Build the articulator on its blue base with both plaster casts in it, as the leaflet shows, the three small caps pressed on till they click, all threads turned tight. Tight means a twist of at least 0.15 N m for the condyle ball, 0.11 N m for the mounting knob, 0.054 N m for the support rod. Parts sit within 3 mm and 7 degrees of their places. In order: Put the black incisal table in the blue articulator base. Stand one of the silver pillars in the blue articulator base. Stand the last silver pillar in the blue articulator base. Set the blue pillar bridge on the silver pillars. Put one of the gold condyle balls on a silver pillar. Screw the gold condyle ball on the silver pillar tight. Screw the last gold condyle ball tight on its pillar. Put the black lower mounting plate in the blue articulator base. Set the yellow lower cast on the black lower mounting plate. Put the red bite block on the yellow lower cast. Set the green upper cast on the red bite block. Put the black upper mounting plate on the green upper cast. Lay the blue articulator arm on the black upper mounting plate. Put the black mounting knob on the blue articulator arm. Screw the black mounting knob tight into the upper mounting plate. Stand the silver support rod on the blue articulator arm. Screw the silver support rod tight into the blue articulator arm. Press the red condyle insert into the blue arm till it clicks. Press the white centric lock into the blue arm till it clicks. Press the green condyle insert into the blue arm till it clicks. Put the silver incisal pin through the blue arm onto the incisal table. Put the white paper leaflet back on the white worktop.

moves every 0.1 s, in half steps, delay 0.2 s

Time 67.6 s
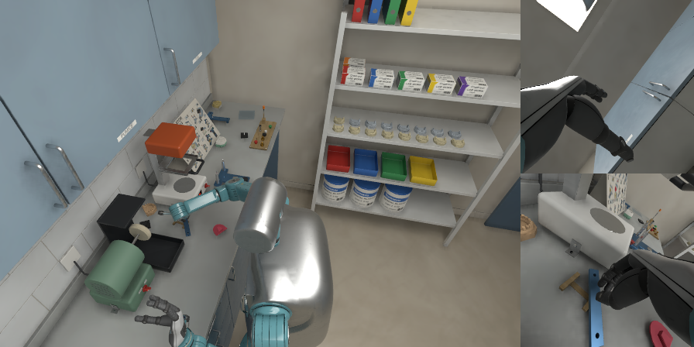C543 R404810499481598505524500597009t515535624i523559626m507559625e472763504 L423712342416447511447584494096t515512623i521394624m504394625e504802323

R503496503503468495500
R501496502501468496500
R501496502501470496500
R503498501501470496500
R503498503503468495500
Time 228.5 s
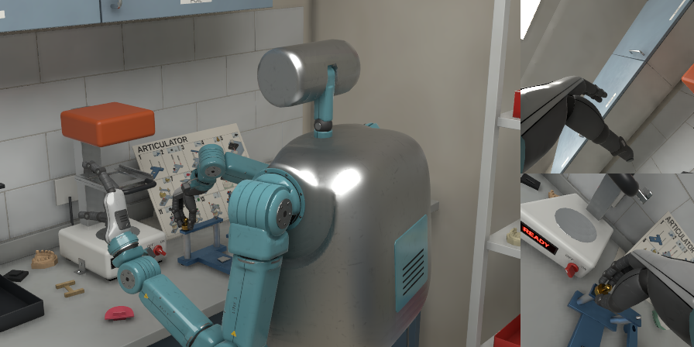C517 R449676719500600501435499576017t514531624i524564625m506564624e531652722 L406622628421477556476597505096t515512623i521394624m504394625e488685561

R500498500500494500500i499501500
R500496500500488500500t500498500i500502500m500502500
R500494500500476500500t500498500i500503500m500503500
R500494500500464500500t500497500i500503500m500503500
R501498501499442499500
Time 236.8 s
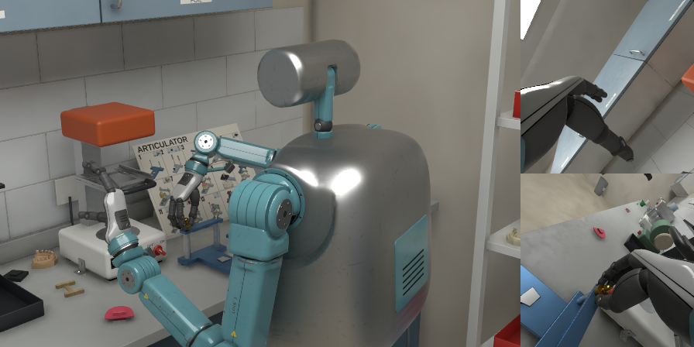C517 R448676719501600500422501437017t514530624i524562626m506563625e536642731 L406622628421477556476597505096t515512623i521394624m504394625e488685561

R501502499500606500500i498494498
R500502500500606500500
R500500500501606501500
R500500500501606501500
R500500500500598500500e442514466
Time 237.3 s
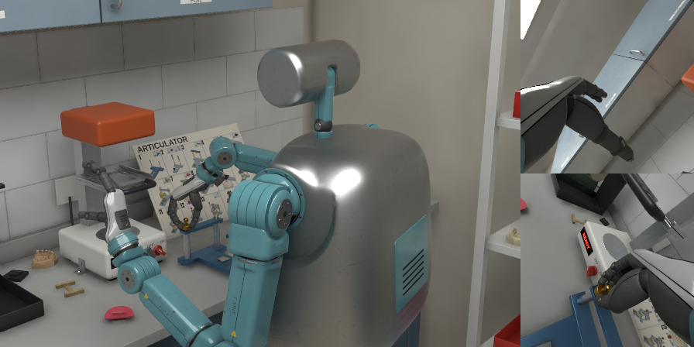C517 R448676719501600500404501530017t514531624i524562626m507563625e539647729 L406622628421477556476597505096t515512623i521394624m504394625e488685561

R500500500500562500500
R500500500501524499500
Rt503508499m500497499
Rt503507499i499495499
Rt502505499i499497499m500498499
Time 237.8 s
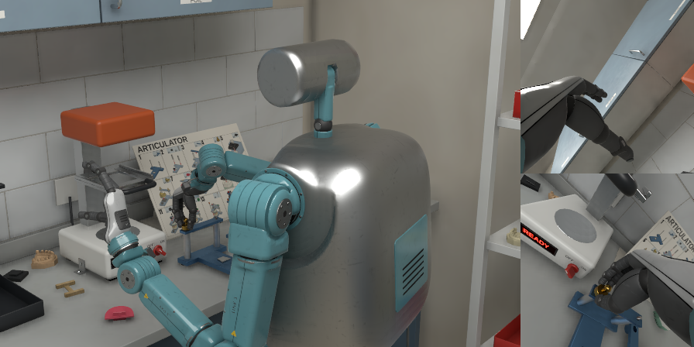C517 R448676719500600500436500577017t514530624i524562626m507563625e531649724 L406622628421477556476597505096t515512623i521394624m504394625e488685561

R501500499t500502500i500499500m500499500
R501500499500498500500t499500500i500501500m500501500
R500498500500492500500t500499500i500501500m500501500
R500496500500486500500t500498499i500502499m500502499
R500494500500478500500t500497499m500502499
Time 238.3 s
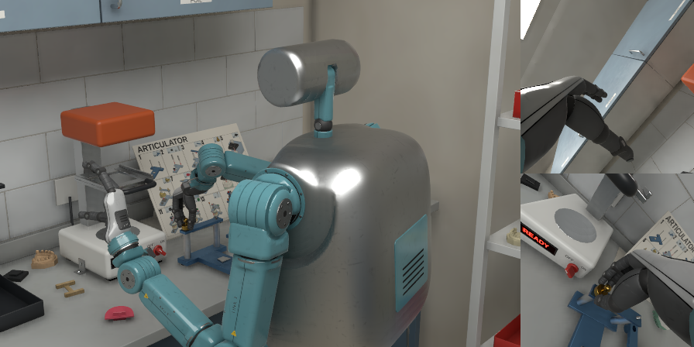C517 R448676719500600500434500575020t514529624i524564626m506564625e531649724 L406622628421477556476597505096t515512623i521394624m504394625e488685561

R500496500500464500500t500496500i500504500m500504500
R500498500500442500500t500498500i500505500
R500500500499422499500t500498500
R501500501499412499500t501499500
R501498501499408501500
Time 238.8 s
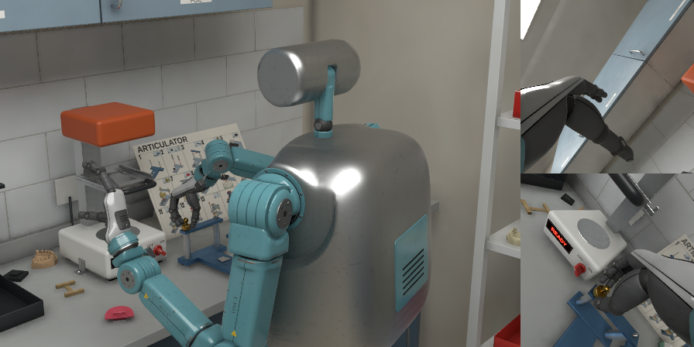C517 R448675719501600500408501540028t514525624i524569625m507569625e538646729 L406622628421477556476597505096t515512623i521394624m504394625e488685561

R500498500499408501500
R499498501499410501500
R499498501499410501500
R499500501499410501500
R497500500500410500500
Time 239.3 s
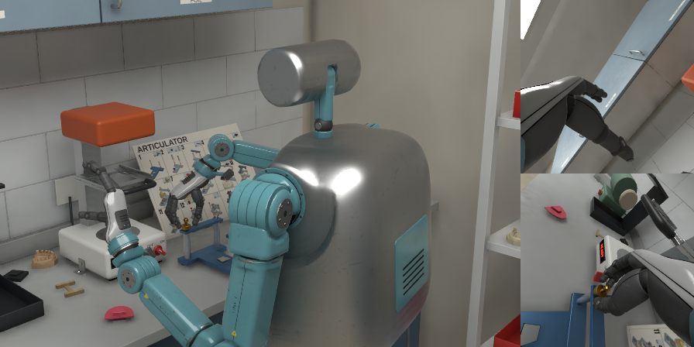C517 R449675719500600500410501457029t515525624i524569625m507569625e539641732 L406622628421477556476597505096t515512623i521394624m504394625e488685561

R499500499500414500500
R499500499500432500500
R500502500500452500500
R501504501500472500500
R500506500501486499500
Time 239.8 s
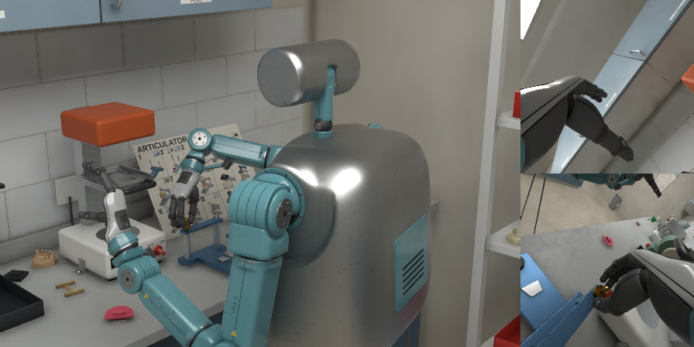C517 R448675719500600499457499410029t515525624i524569625m507569625e523636727 L406622628420477556476597505096t515512623i521394624m504394625e488685561

hold
hold
R501500501500500500500
hold
R500500500
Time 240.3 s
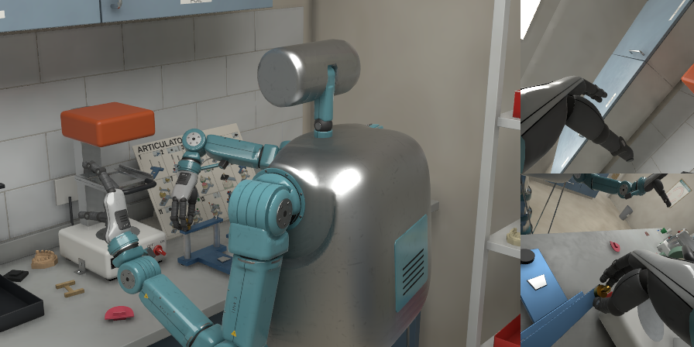C517 R448676719500600500463500407029t515525624i524569625m507569625e521635726 L406622628421477556476597505096t515512623i521394624m504394625e488685561

Rt500502500i500498500m500498500
Rt500504500i500495500m500495500
R500502500501500501500
Rt500503500i500495500m500495500
R501502499t500503500i500495500m500496500
R501502499500502500500t500499500i499500500m500499500
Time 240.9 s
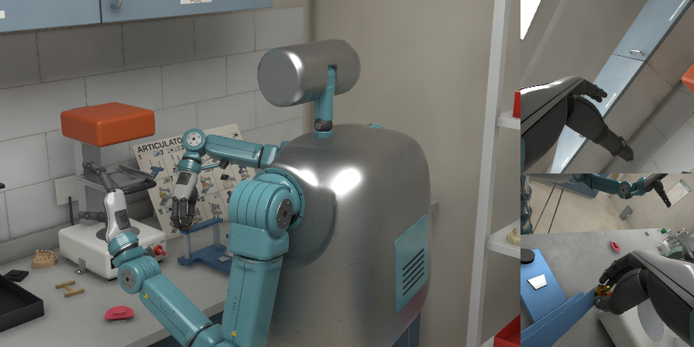C517 R448676719500600500463500407021t515528624i524565625m506564625e522635726 L406622628421477556476597505096t515512623i521394624m504394625e488685561

R500502500500506500500t500504499i499500499m500499499
R500500500500512500500t501509498i499498499m500498498
R500500500500522500500
R500500500500554500500i500496499m500496499
R500500500500586500500t502508498
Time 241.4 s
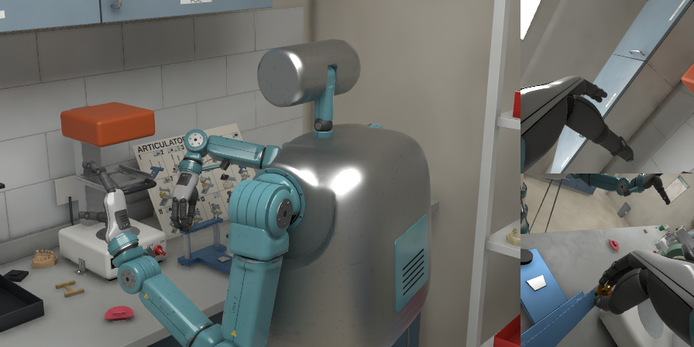C517 R448676719500600501456501410019t515529624i523563625m507563625e524637727 L406622628421477556476597505096t515512623i521394624m504394625e488685561

R501500499499602501500t502509498e582520526
R501500499499604501500i499496499
R501502499499604501500
R501502499499606501500m499495498
R501500499500606500500
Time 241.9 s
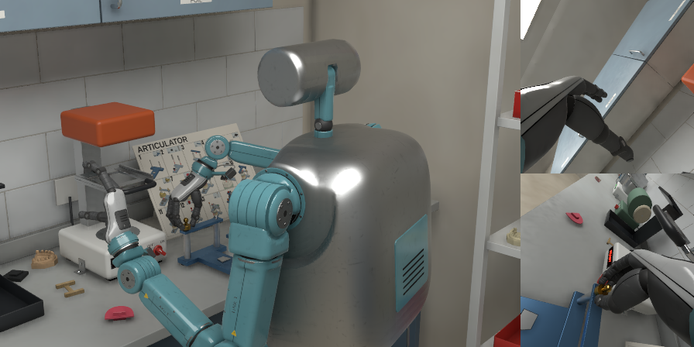C517 R448676719500600501404501471018t515530624i524563625m507563625e541642732 L406622628421477556476597505096t515512623i521394624m504394625e488685561

R500502497500606500500
R499500499500606500500
R500500500500598500500
R501500499503562500500
R501500499501524499500
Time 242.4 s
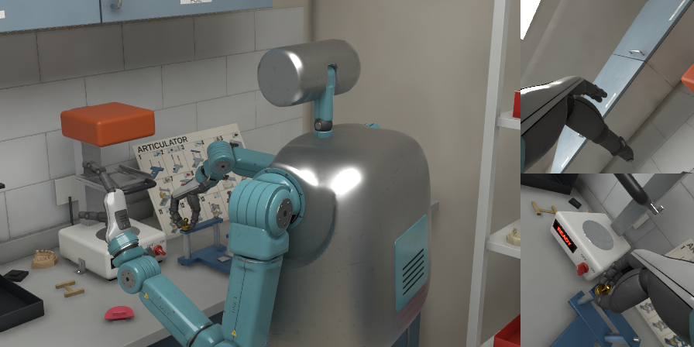C517 R448676719499600499422500563018t515530624i523563625m506563625e533648726 L406622628421477556476597505096t515512623i521394624m504394625e488685561

hold
hold
Rt501506499i500496499m500496499
R499500499501498499500t500502500i500499500m500499500
R500498500500494500500t500499500i500501500m500501500
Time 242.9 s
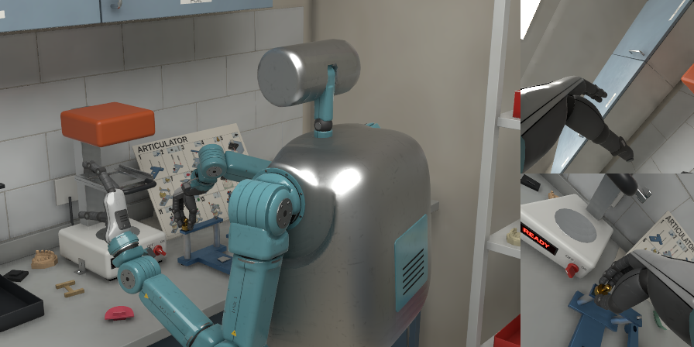C517 R448676719499600500435500576018t515530624i524563625m506563625e531648725 L406622628421477556476597505096t515512623i521394624m504394625e488685561

R500496500500488500500t500499500i500501500m500501500
R500494500500476500500t500498500i500502500m500502500
R500494500500464500500t500498500i500502500m500502500
R501498501500442500500t500497500i500503500m500503500
R500500500500420500500i500503500m500504500
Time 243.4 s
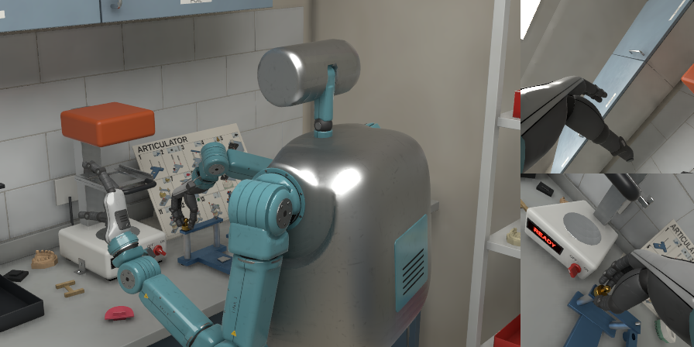C517 R448675719500600500423500564023t515528624i524566625m506565625e534647727 L406622628421477556476597505096t515512623i521394624m504394625e488685561

R501500501500412500500
R501498501500410500500t500499500
R500500503500410500500
R499500501499410501500
R499500501497410500500
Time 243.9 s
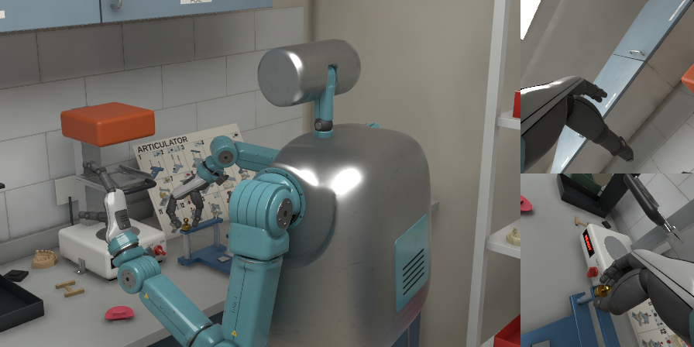C517 R449675719500600501401500489028t515525624i524569625m506569625e542642732 L406622628421477556476597505096t515512623i521394624m504394625e488685561

R499498501500410500500
R500498500500410500500
R500500500500412500500
R499502499500430500500
R499502499500454500500
